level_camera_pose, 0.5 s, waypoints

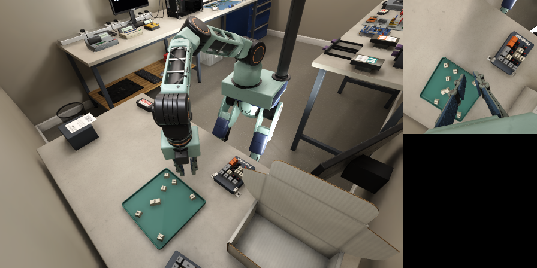R -80 536 387, -1 99 16, 100 0 8, 24. Base. Camera 642, -5 70 71, 100 7 0
R480634347499599516600500508024 B500500500

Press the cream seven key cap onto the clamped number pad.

R471635337479597514560501580024
